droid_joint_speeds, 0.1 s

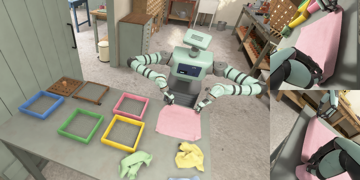R joints 93 71 -70 120 108 -57 15, 496 -93 40, 0 0 -100, 35 94 0, 0, tips 12 33 103, 17 44 105, 4 45 104. L joints 87 76 -64 130 86 -66 58, 497 126 39, 1 0 -100, -75 67 -1, 0, tips 13 -37 102, 18 -47 105, 3 -45 104. Torso joints 111. Base. Camera 1404 -91 858, -74 -22 -63, -32 94 4

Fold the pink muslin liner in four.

[-0.04, -0.05, -0.02, -0.02, -0.08, 0.03, 0.01, 1.00, 0.000, 0.000, 0.000, 0.000, 0.000, 0.000, 0.000, 0.000, 0.000, -0.06, -0.03, -0.02, -0.05, -0.08, 0.05, -0.04, 1.00, 0.000, 0.000, 0.000, 0.000, 0.000, 0.000, 0.000, 0.000, 0.000, 0.000, 0.000, 0.000, 0.00]
